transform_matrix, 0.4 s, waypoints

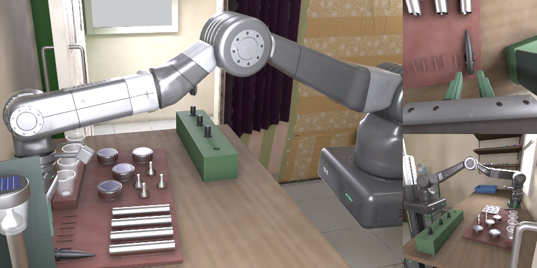R 810 160 61, -3 19 -98, -3 98 19, 28. Camera 628 818 527, -14 -91 -39, -99 14 1
matrix: -0.999 -0.032 -0.033 0.810 -0.037 0.980 0.193 0.160 0.026 0.194 -0.981 0.061; gripper: 0.028

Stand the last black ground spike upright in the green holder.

matrix: -0.999 -0.032 -0.032 0.809 -0.038 0.980 0.193 0.167 0.026 0.194 -0.981 0.030
